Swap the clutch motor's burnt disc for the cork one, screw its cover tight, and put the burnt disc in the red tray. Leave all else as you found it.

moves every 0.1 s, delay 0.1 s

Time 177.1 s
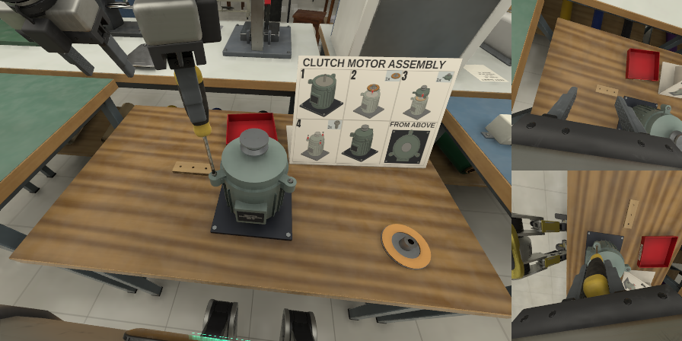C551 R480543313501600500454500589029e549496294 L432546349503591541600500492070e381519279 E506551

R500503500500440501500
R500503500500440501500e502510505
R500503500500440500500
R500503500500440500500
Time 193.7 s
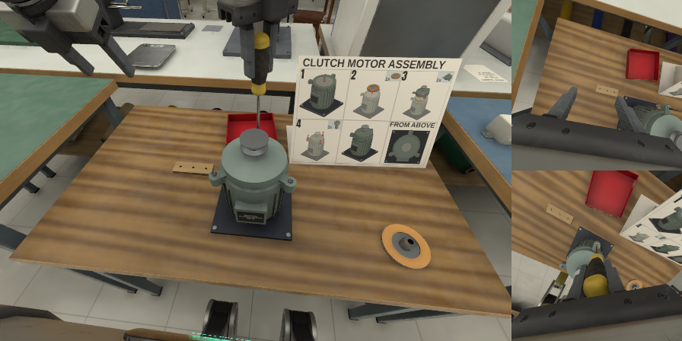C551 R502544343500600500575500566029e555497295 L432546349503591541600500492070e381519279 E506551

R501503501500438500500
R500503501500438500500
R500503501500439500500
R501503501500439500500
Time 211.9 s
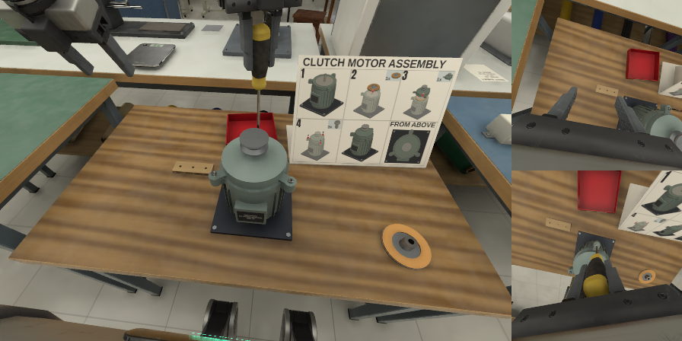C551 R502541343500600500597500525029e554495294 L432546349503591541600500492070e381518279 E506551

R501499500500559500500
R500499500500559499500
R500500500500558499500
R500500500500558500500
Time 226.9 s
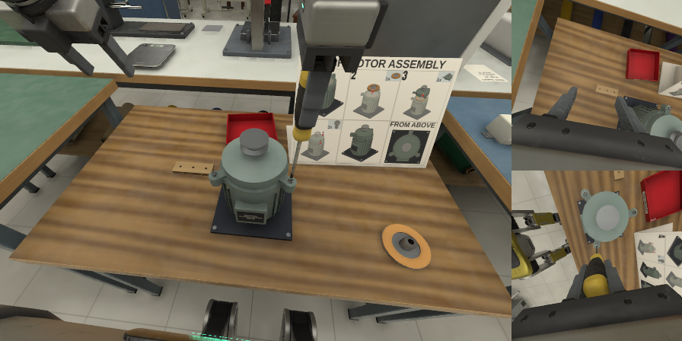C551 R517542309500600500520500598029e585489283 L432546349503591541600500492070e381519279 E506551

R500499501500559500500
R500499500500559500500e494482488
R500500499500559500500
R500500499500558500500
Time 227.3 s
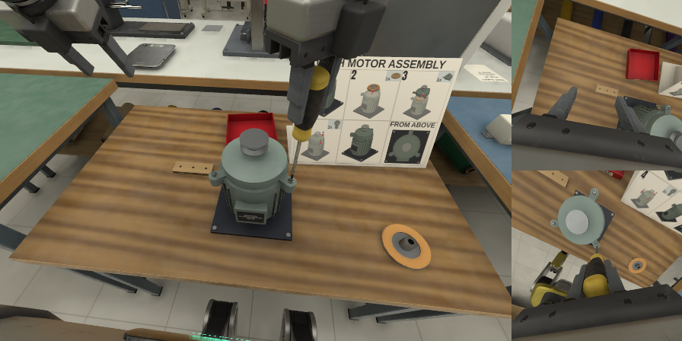C551 R517542309500600500588500547029e583483279 L432546349503591541600500492070e381519279 E506551

R500500500500558500500e491483487
R499499501500559500500
R499499500500559500500
R500500500500558500500
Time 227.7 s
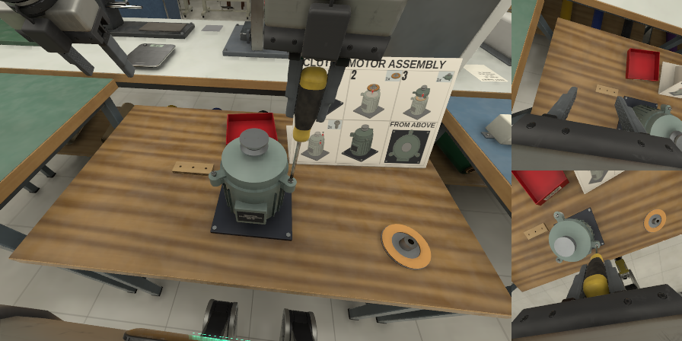C551 R517542309500600500588500453029e578474272 L432546349503591541600500492070e381519279 E506551

R500500500500558500500e485482483
R500500500500555500500
R500504500500534499500
R500509500500512499500
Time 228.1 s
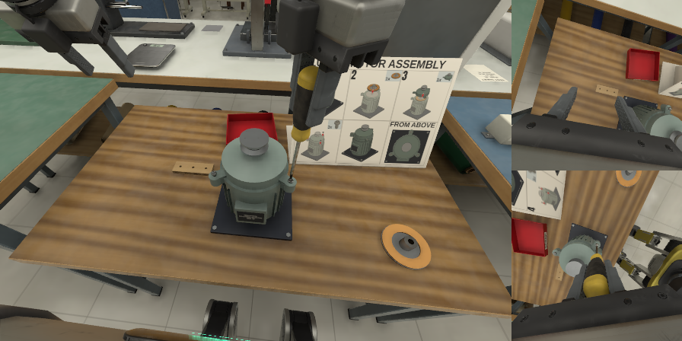C551 R517543309500600500535500406029e572468267 L432546349503591541600500492070e381519279 E506551

R500507500500502500500
hold
hold
hold
R500503500500476500500
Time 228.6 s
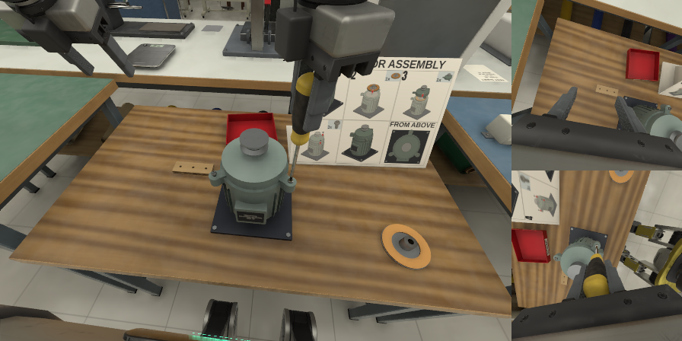C551 R517544309500600500533500406029e572468267 L432546349503591541600500492070e381519279 E506551

R500503500500453500500
R501503500499444500500
R501503500499443500500
R501503500499442500500e513517514
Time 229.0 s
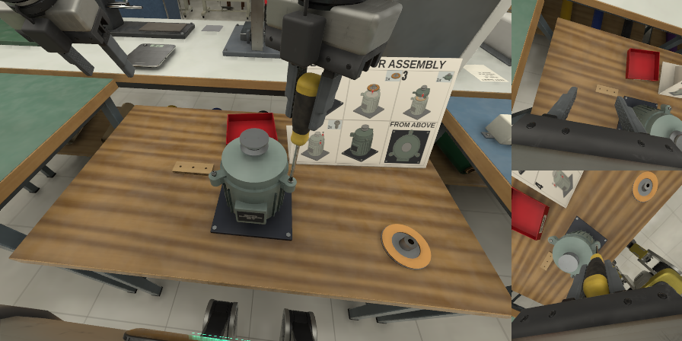C551 R517544309500600500583500444029e578474273 L432546349503591541600500492070e381519279 E506551

R501503500500442500500
R501503500500442500500
R501503501499443500500
R501503501499443500500e508517512
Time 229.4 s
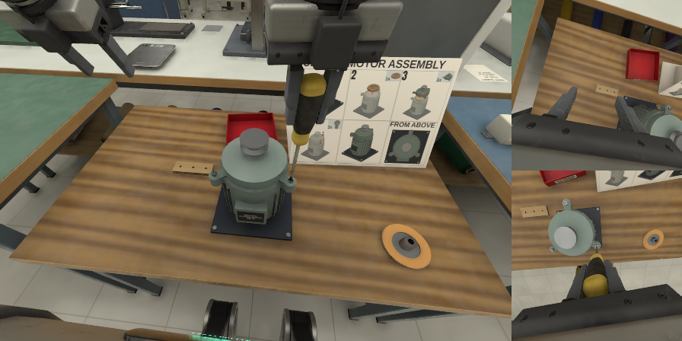C551 R517544309500600500597499524029e582481279 L432546349503591541600500492070e381519279 E506551

R501503500500442500500
R501503500500442500500
R501503501500443500500
R501503501499443500500e505516509
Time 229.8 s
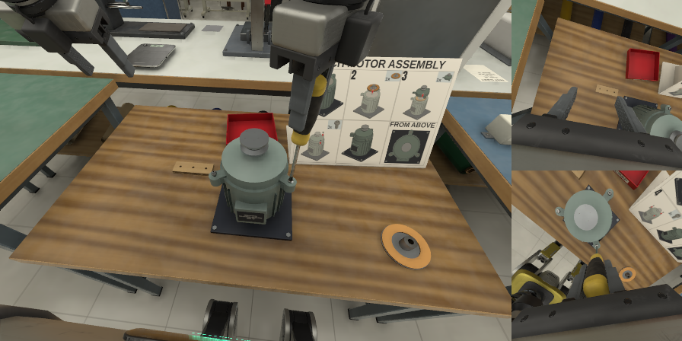C551 R517544309500600500547500588029e584488283 L432546349503591541600500492070e381519279 E506551

R501503501500442500500
R501503501500442500500
R501503501500443500500e503515508
R501503501500443500500
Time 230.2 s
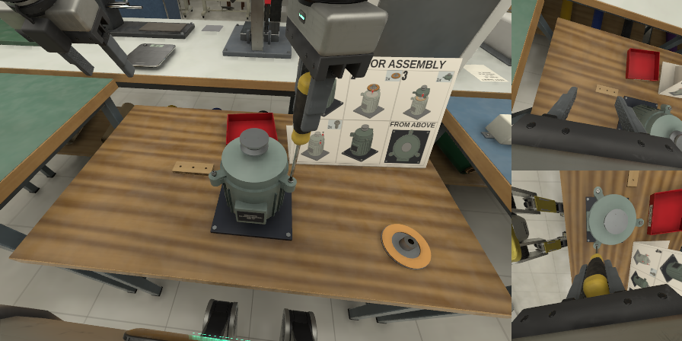C551 R517544309500600500476500597029e585493286 L432546349503591541600500492070e381519279 E506551

R500503501500443500500
R500503501500442500500
R500503501500442500500e501513506
R500503501500443500500
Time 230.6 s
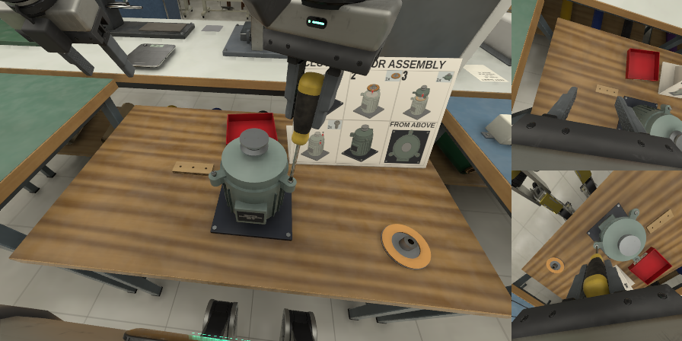C551 R517544309500600500412500547029e585499289 L432546349503591541600500492070e381519279 E506551

R500502501500447500500
R500498501500466500500
R501493501500490501500
R501493500500521500500
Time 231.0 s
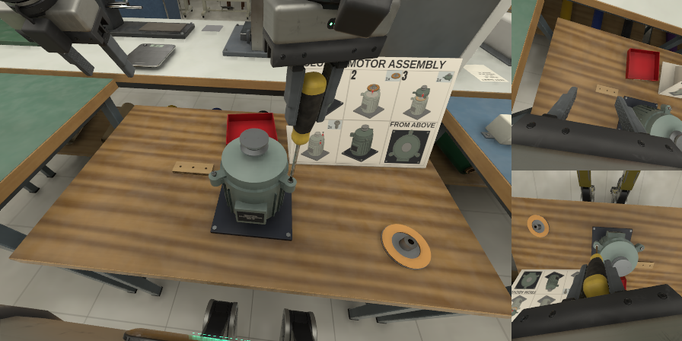C551 R517543309500600500402500479029e585503291 L432546349503591541600500492070e381519279 E506551

R501497500500546500500e501486493
R500499500500556500500
R500499500500558500500
R500500500500559500500
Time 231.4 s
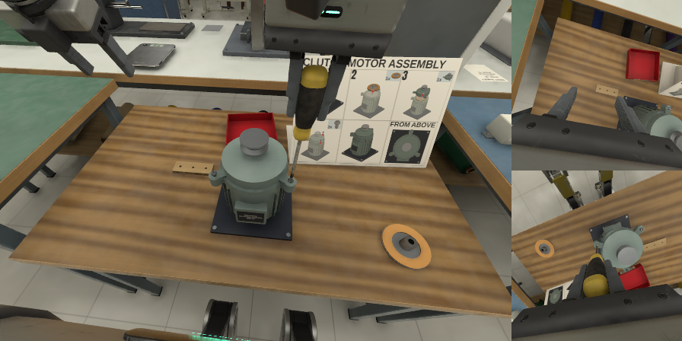C551 R517542309500600500406500533029e585498289 L432546349503591541600500492070e381518279 E506551

R500500500500559500500e500484491
R500500500501558500500
R500499499501558500500
R500500499500559500500
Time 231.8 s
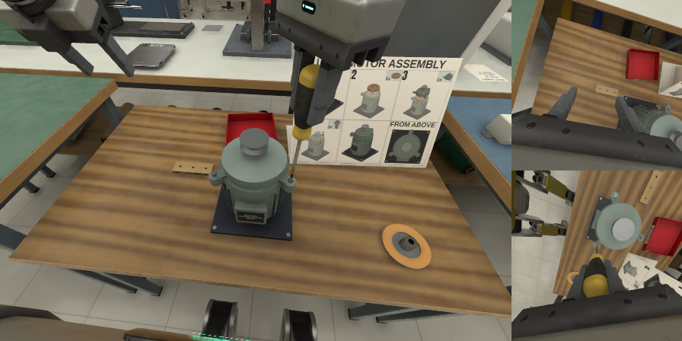C551 R517542309500600500475500597029e585491284 L432546349503591541600500492070e381518279 E506551

R500500500500559500500e497483490
R500499500500559500500
R500499500500558500500
R499500500500558500500e494483488
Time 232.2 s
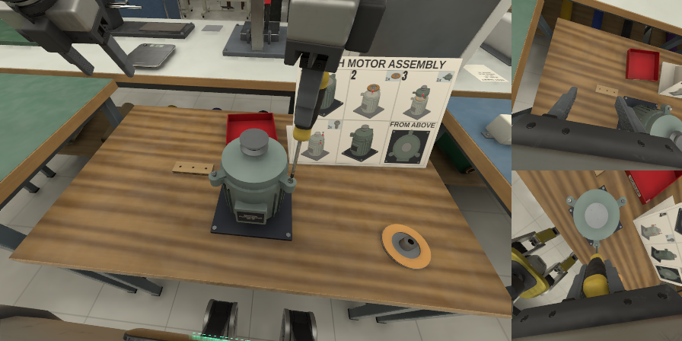C551 R517542309500600500558500581029e583485280 L432546349503591541600500492070e381519279 E506551

R499500500501559500500
R500499500501559500500
R500500500500558500500
R500500500500558500500e489482486
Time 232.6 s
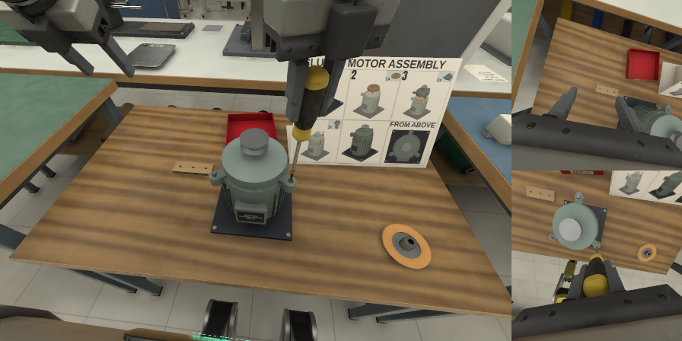C551 R517542309500600500600500508029e580477275 L432546349503591541600500492070e381519279 E506551

R500499500500559500500
R500499499500559500500
R500500500500559500500
R500500501500558500500e488488488
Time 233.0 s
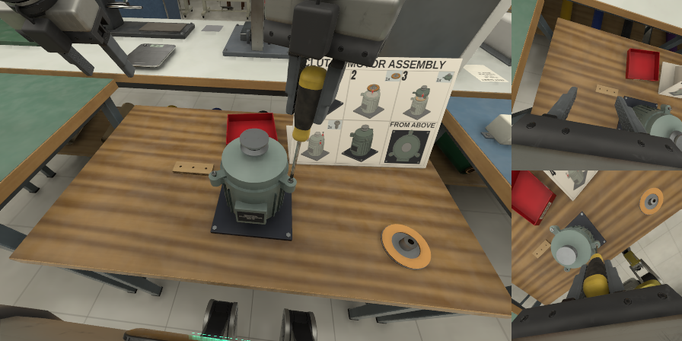C551 R517542309500600500577500437029e576472270 L432546349503591541600500492070e381519279 E506551

R500500501500554500500
R500504500500534500500e493496496
R500508499500513500500
R500507500
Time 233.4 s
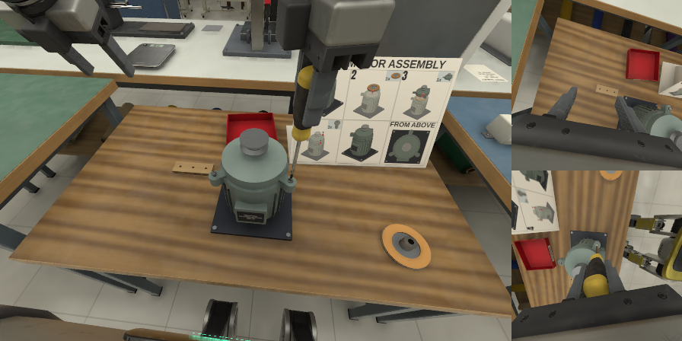C551 R517543309500600500514500401029e572468267 L432546349503591541600500492070e381519279 E506551

R500503500
hold
hold
R500503500500475500500
R500503500500451500500
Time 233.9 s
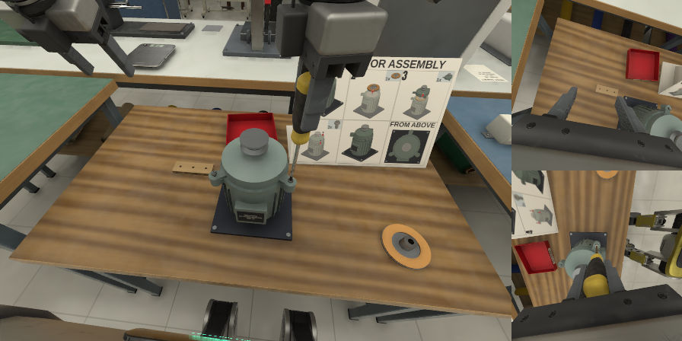C551 R517544309500600500513500401029e572468267 L432546349503591541600500492070e381519279 E506551

R501503500500441500500
R501502500499441500500
R501503500499440500500
R501503500500440500500e511517514
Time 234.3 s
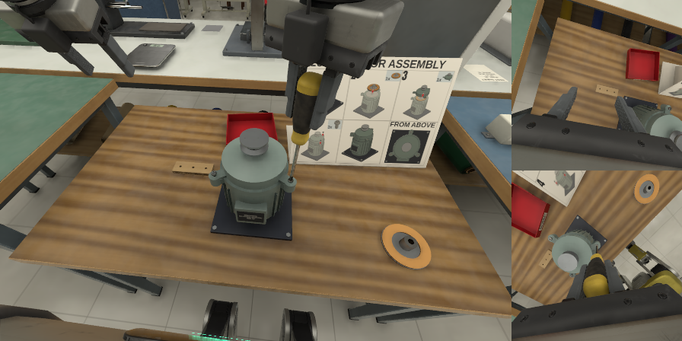C551 R517544309500600500579500439029e578474273 L432546349503591541600500492070e381519279 E506551

R501503500500440500500
R501503500500440500500
R501503501499440500500
R501503501499440500500e506517511
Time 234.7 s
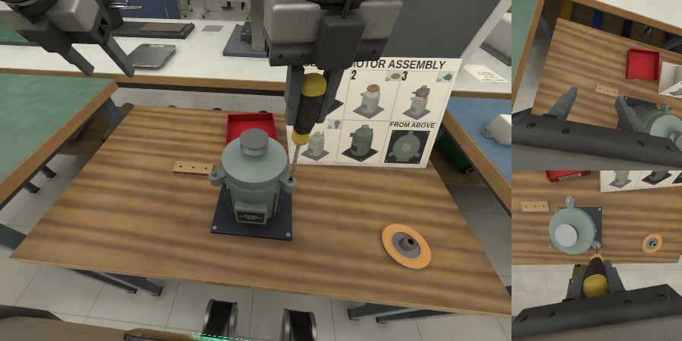C551 R517544309500600500598500521029e582482279 L432546349503591541600500492070e381519279 E506551

R501503501500441500500
R501503500500441500500
R501503501500440500500
R501503501500440500500e504516509
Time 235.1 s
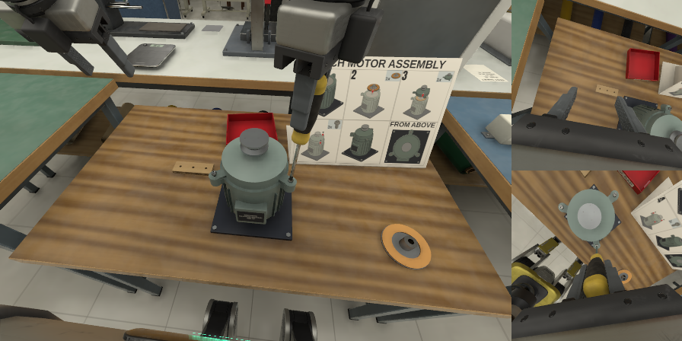C551 R517544309500600500537500593029e585490284 L432546349503591541600500492070e381519279 E506551

R501503501500440500500
R500503501500440500500
R500503501500440500500e502515508
R500503501500440500500
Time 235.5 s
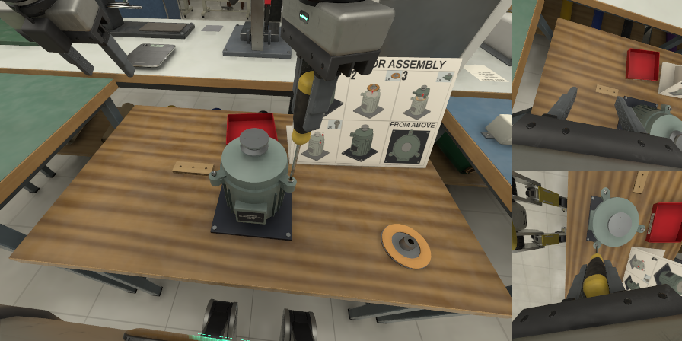C551 R517544309500600500463500593029e585495287 L432546349503591541600500492070e381519279 E506551

R500503501500440500500
R500503501500440500500
R500503501500441500500e501513505
R500502501500445500500
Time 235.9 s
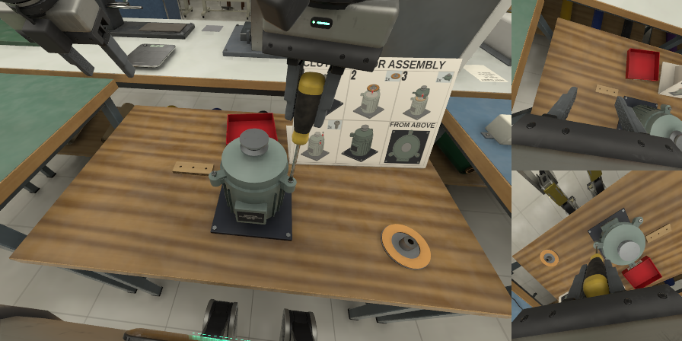C551 R517544309500600500402500520029e585502290 L432546349503591541600500492070e381519279 E506551

R500498501500464500500
R500493500500490500500
R501493500500521500500
R500497500500545500500
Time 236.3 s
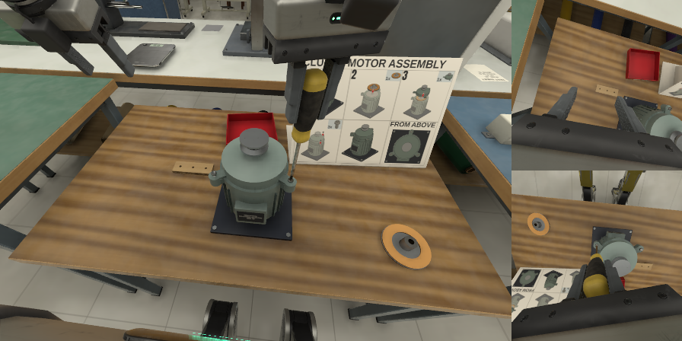C551 R517542309500600500401500485029e585502291 L432546349503591541600500492070e381518279 E506551

R500499500500556501500e502486493
R500499500500559500500
R501499500500559500500
R500500500500558500500e500485492
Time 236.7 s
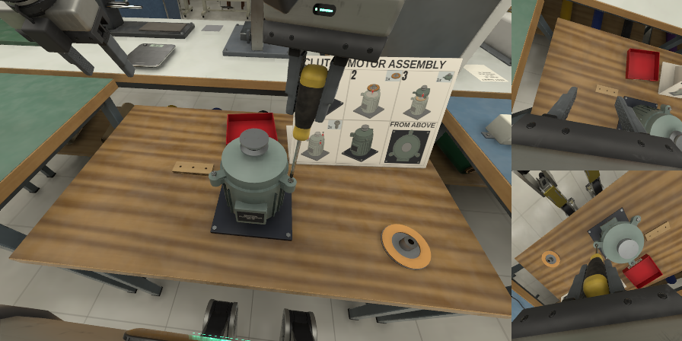C551 R517542309500600500422500563029e585497288 L432546349503591541600500492070e381519279 E506551

R500500500500558500500
R500500500501559500500
R500500500501559500500e499485490
R500500499500559500500
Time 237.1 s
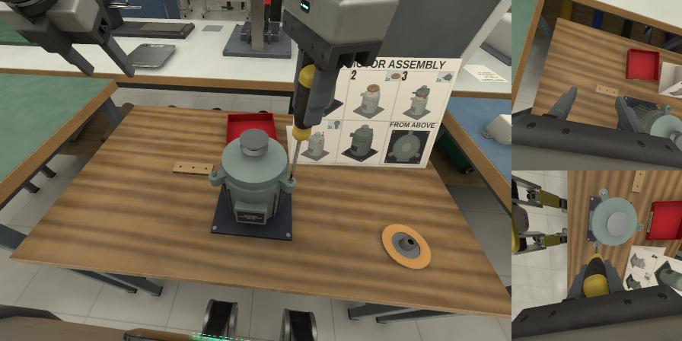C551 R517542309500600500498500600029e585490284 L432546349503591541600500492070e381519279 E506551

R500499499500559500500
R500499500500558500500e496483489
R500500500500558500500
R500500500500559500500
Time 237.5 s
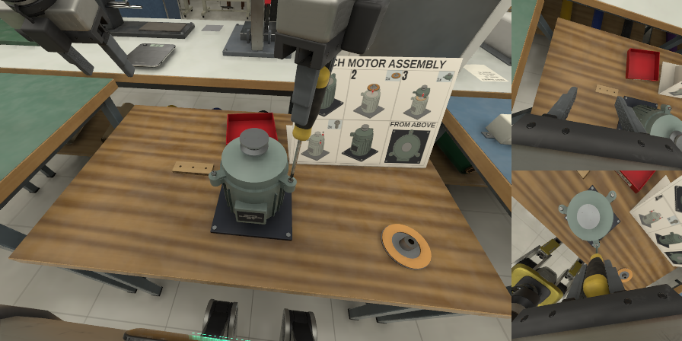C551 R517542309500600500575500566029e583483280 L432546349503591541600500492070e381518279 E506551

R500500500500559500500e493483488
R500500500500558500500
R499499500500558500500
R500499500500559500500
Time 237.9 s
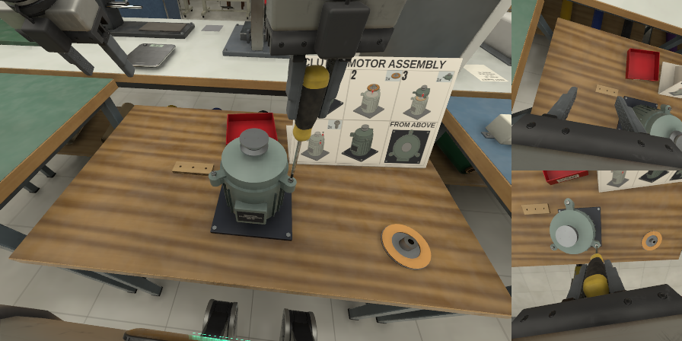C551 R517542309500600500600500496029e581478276 L432546349503591541600500492070e381519279 E506551

R500499500500559500500e487481484
R500500500500558499500
R500500500500558499500
R500501500500555500500e490491490
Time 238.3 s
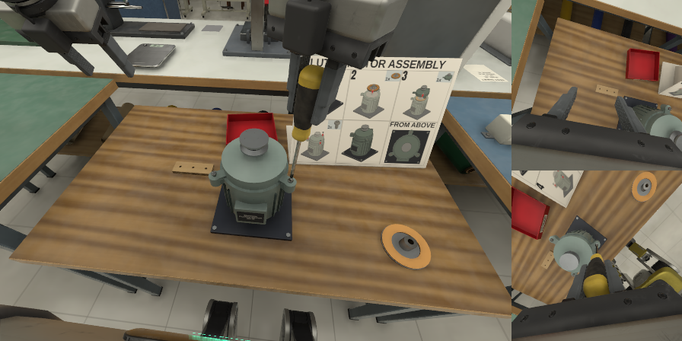C551 R517542309500600500561500421029e575471270 L432546349503591541600500492070e381519279 E506551

R500505500500535500500
R500508500
R500506500e502502504
R500503500500500500500
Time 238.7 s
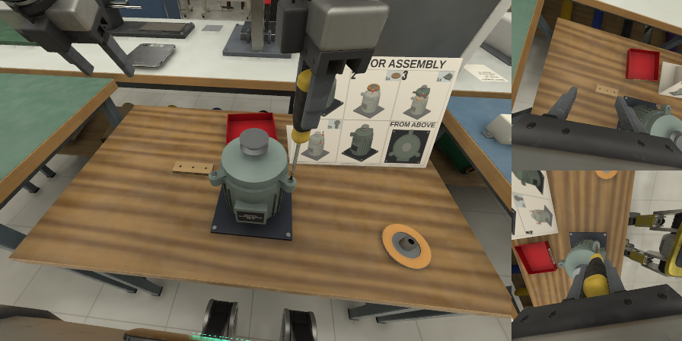C551 R517544309500600500513500401029e572468267 L432546349503591541600500492070e381519279 E506551

hold
hold
R500503500500475500500
R500503500500451500500
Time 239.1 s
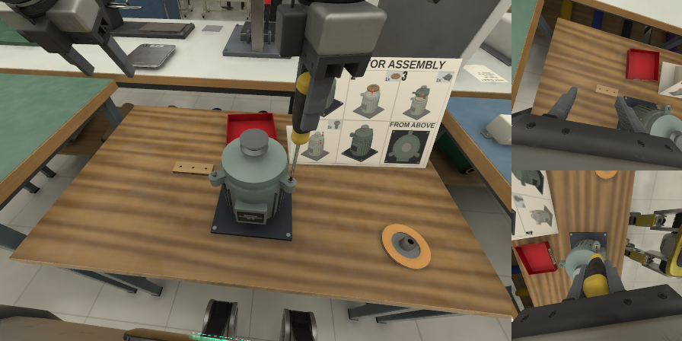C551 R517544309500600500512500401029e573469268 L432546349503591541600500492070e381519279 E506551

R501503500500441500500
R501503500499440501500
R501503500499439500500
R501503500500440500500e510518513
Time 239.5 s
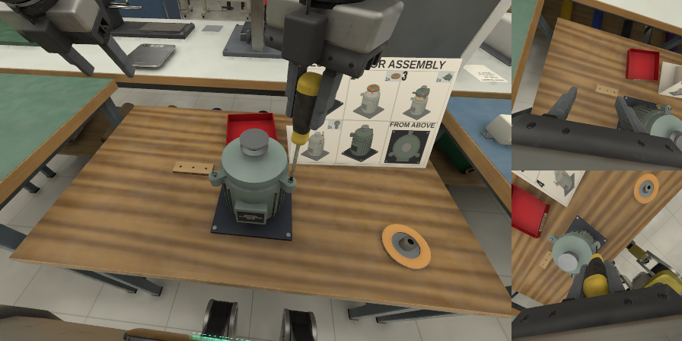C551 R517544309500600500585500447029e580478276 L432546349503591541600500492070e381519279 E506551

R501503500500440500500
R501503500500440500500
R501503501499440500500
R501503501499440500500e506517511
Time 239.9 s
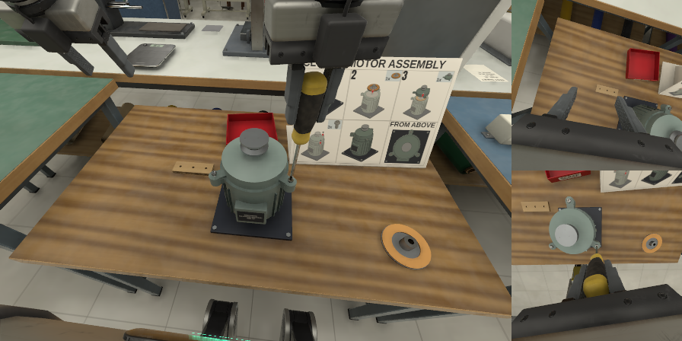C551 R517544309500600501598500521029e583483279 L432546349503591541600500492070e381519279 E506551

R501503501500440500500
R501503500500439500500
R501503501500439500500
R501503501500440500500e503515509
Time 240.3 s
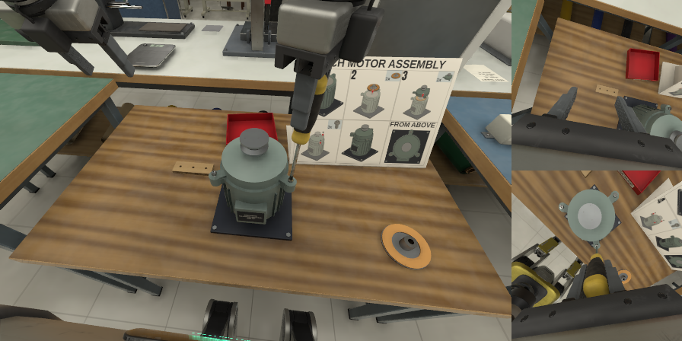C551 R517544309500600500536500593029e585492285 L432546349503591541600500492070e381519279 E506551

R501503501500440500500
R500503501500440500500
R500503501500440500500
R500503501500440500500e501514506
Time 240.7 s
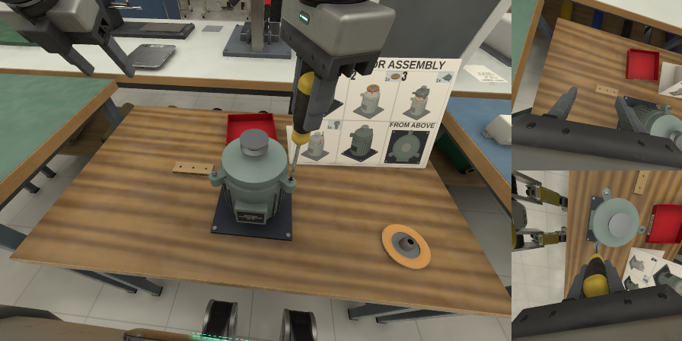C551 R517544309500600500451500587029e585498289 L432546349503591541600500492070e381519279 E506551

R500503501500440500500
R500503501500440500500
R500503501500440500500
R500502501500444500500e500511505
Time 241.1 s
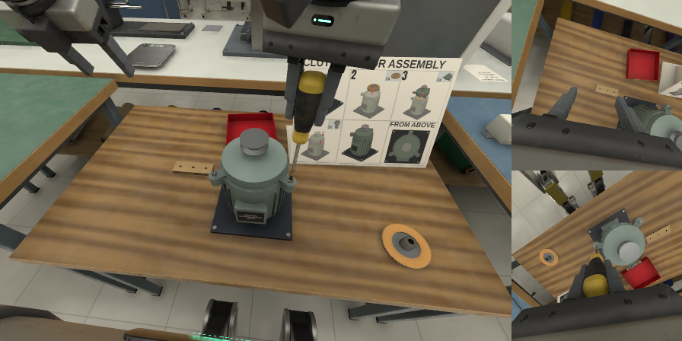C551 R517544309500600500402500518029e585504291 L432546349503591541600500492070e381519279 E506551

R500498501500464500500
R500493500500490500500e501491496
R501493500500521500500e501481491
R501496500500545500500e502481490
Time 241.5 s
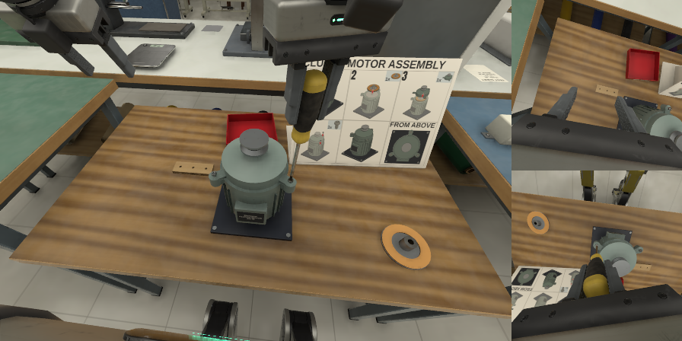C551 R517542309500600500402500482029e585501290 L432546349503591541600500492070e381519279 E506551

R500499500500556500500e501485492
R500500500500559500500
R500500500500559500500
R500500500501558500500e500484491
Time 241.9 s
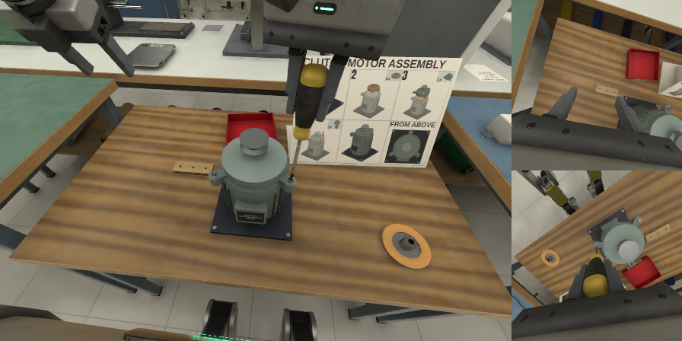C551 R517542309500600500420500561029e585495287 L432546349503591541600500492070e381518279 E506551

R500499500501558500500
R500499500500559500500
R500500500500559501500
R500500500500559500500
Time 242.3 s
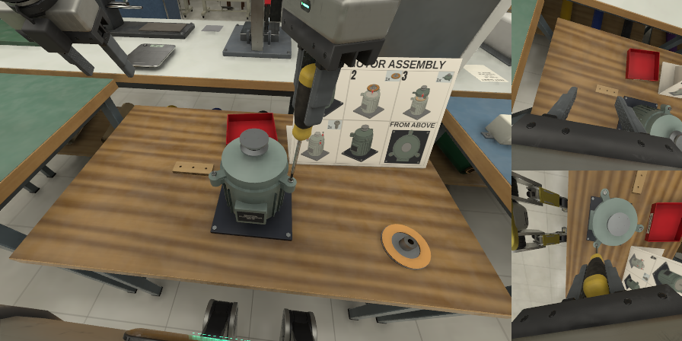C551 R517542309500600500495500600029e585489283 L432546349503591541600500492070e381519279 E506551

R500499499500558500500
R499499500500558500500
R500500500500559500500
R500500500500559500500e493482487
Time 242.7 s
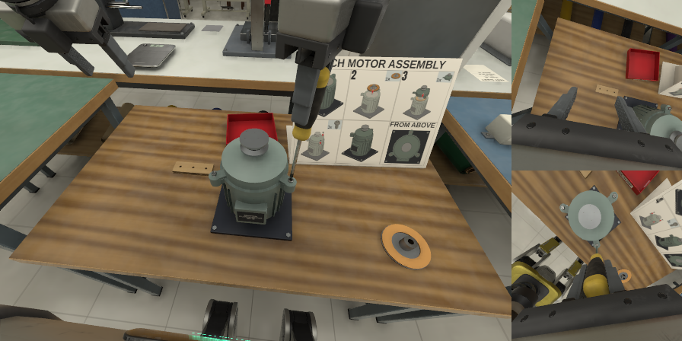C551 R517542309500600500565500576029e583484280 L432546349503591541600500492070e381519279 E506551

R500500500500558500500
R500499500500558500500
R500500500500559500500
R500500500500559500500e487482485
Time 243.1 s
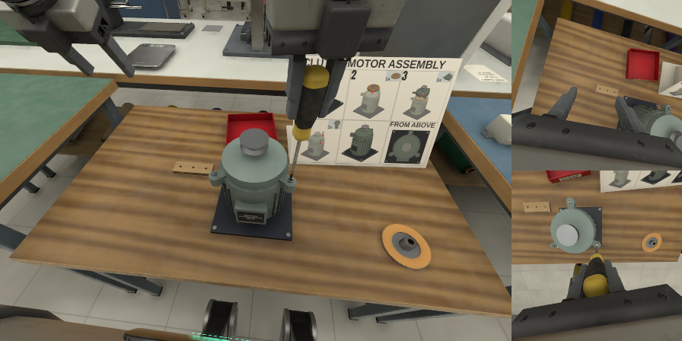C551 R517542309500600500600500499029e580477275 L432546349503591541600500492070e381519279 E506551

R500499499500559499500
R499499500500558499500
R500500500500558500500
R500501500500555500500e495495494
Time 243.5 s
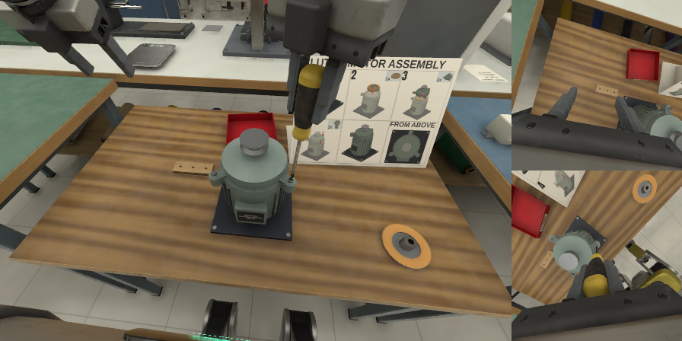C551 R517542309500600500554500416029e573468267 L432546349503591541600500492070e381519279 E506551

R500504500500535500500
R500508501
R500507500
hold
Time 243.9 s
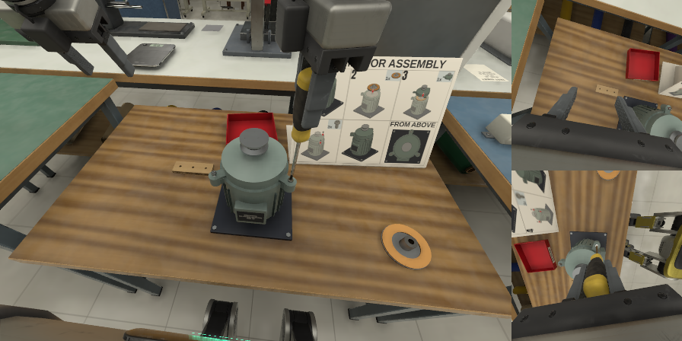C551 R517543309500600500515500401029e572468267 L432546349503591541600500492070e381518279 E506551

hold
hold
R500503500500476500500
R500503500500451500500
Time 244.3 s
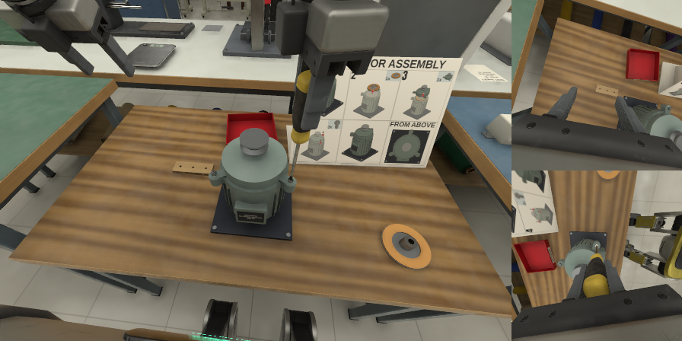C551 R517543309500600500528500404029e574469269 L432546349503591541600500492070e381519279 E506551

R501503500500441500500
R501502500499441500500
R501503500499441500500
R501503500500440500500
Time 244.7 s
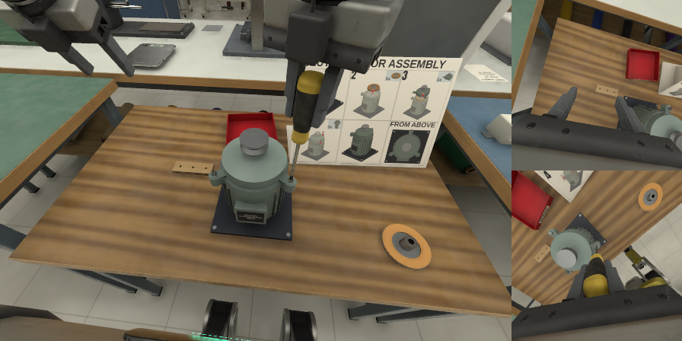C551 R517543309500600500591500458029e580477275 L432546349503591541600500492070e381519279 E506551

R501503500500440500500e510517513
R501503501499440500500
R501503501499440500500
R501503500500440500500e506517511
